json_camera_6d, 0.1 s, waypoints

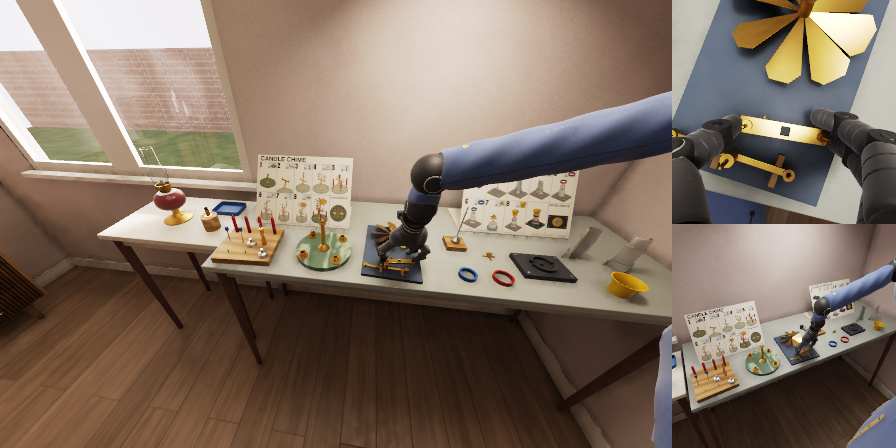R 220 112 777, 3 58 81, 99 -11 4, 84, tips 0 -57 177, 15 38 177, -15 61 178. Base. Head -7 34. Camera 1373, 0 -82 -57
{"arm": {"position": [0.220, 0.112, 0.777], "rotation": [-0.117, -0.804, 0.583, 0.993, -0.112, 0.045], "gripper": 0.084, "thumb": [0.000, -0.057, 0.177], "index": [0.015, 0.038, 0.177], "middle": [-0.015, 0.061, 0.178]}, "base": [0.000, 0.000, 0.000], "head": [-0.125, 0.600]}

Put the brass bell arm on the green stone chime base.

{"arm": {"position": [0.220, 0.111, 0.777], "rotation": [-0.116, -0.804, 0.583, 0.993, -0.111, 0.044], "gripper": 0.069, "thumb": [0.000, -0.043, 0.176], "index": [0.015, 0.037, 0.177], "middle": [-0.015, 0.041, 0.177]}, "base": [0.000, 0.000, 0.001], "head": [-0.124, 0.600]}
